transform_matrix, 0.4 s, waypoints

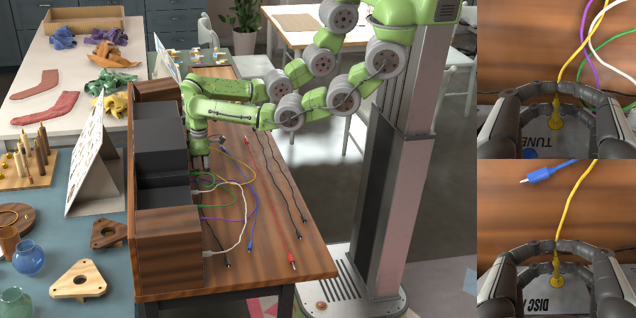R 591 -203 34, 0 0 -100, 0 100 0, 0, tips 19 -7 131, 18 6 131, -18 10 129, -18 -11 129. L 591 -36 32, 0 0 -100, -1 100 0, 0, tips 18 7 131, 18 -5 130, -18 -11 129, -18 10 129. Base. Camera 735 1472 1022, -15 -84 -53, -98 18 1
right matrix: -1.000 -0.003 0.003 0.591 -0.003 1.000 0.002 -0.203 -0.003 0.002 -1.000 0.034; gripper: 0.000; thumb: 0.019 -0.007 0.131; index: 0.018 0.006 0.131; middle: -0.018 0.010 0.129; ring: -0.018 -0.011 0.129
left matrix: -1.000 -0.011 -0.003 0.591 -0.011 1.000 -0.001 -0.036 0.003 -0.001 -1.000 0.032; gripper: 0.000; thumb: 0.018 0.007 0.131; index: 0.018 -0.005 0.130; middle: -0.018 -0.011 0.129; ring: -0.018 0.010 0.129
base: 0.000 0.000 0.000

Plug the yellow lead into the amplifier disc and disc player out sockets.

right matrix: -1.000 -0.003 0.004 0.600 -0.003 1.000 0.002 -0.202 -0.004 0.002 -1.000 0.035; thumb: 0.019 0.008 0.119; index: 0.018 -0.018 0.112; middle: -0.018 -0.011 0.114; ring: -0.018 0.010 0.114
left matrix: -1.000 -0.010 -0.002 0.600 -0.010 1.000 -0.001 -0.035 0.002 -0.001 -1.000 0.034; thumb: 0.018 -0.008 0.119; index: 0.018 0.017 0.112; middle: -0.018 0.011 0.114; ring: -0.018 -0.012 0.114
